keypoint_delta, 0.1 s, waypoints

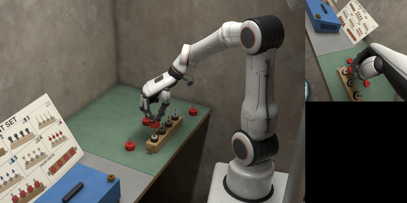R 5 805 1287, -2 100 0, -100 -2 -8, 3, tips 21 53 177, 33 77 178, 9 78 178, -14 59 83, -31 58 75. Base. Camera 959, 0 49 87, 100 1 0

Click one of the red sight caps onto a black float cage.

R498509494495499496504499497t501505499i499497499m500498499r500500500l500500501 B501500500
